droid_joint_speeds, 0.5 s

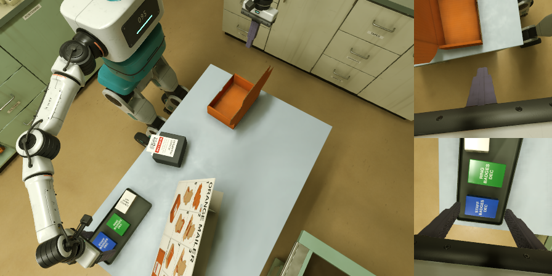R joints 74 77 -72 41 -94 89 -122, 364 -737 63, 1 -1 -100, 100 -9 1, 98. L joints 109 48 -101 90 -68 87 -57, 491 229 183, -3 -20 -98, -99 13 0, 0. Torso joints 321. Base. Camera 681 -493 955, -18 31 -93, 88 47 -1

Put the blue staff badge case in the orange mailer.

[-0.02, -0.04, -0.25, -0.09, 0.20, -0.17, -0.05, 0.43, 0.00, 0.00, 0.00, 0.00, 0.00, 0.00, 0.00, 1.00, 0.000, 0.000, 0.000, 0.000]
